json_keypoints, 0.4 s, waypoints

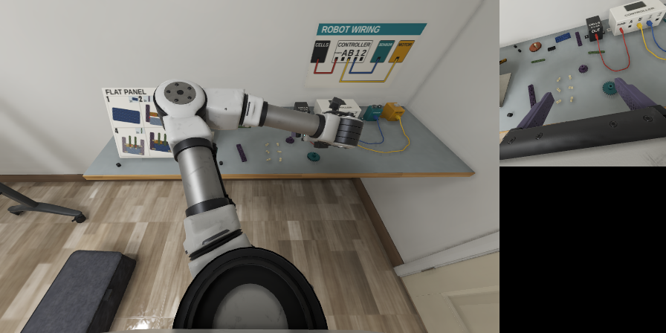R 752 -216 202, 77 3 -63, 3 -100 0, 110. Base. Camera 248 1 607, 65 0 -76, 0 -100 0
{"arm": {"points": [658.9, -219.2, 278.1, 749.6, -151.0, 202.3, 753.7, -281.0, 201.9]}, "base": [0.0, 0.0, 0.000]}

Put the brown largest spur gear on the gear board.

{"arm": {"points": [663.2, -215.5, 353.7, 757.2, -148.8, 280.7, 758.9, -278.8, 279.7]}}
